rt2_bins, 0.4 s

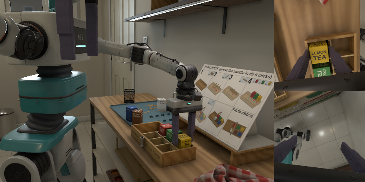R 288 -359 417, 0 0 -100, 0 -100 0, 128. L 544 -18 74, 0 0 -100, -88 -48 0, 55. Base. Camera 454 -798 432, -11 97 -21, 99 11 1

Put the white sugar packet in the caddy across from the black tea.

0 128 128 128 128 128 128 0 128 128 139 128 128 128 134 128 128 128
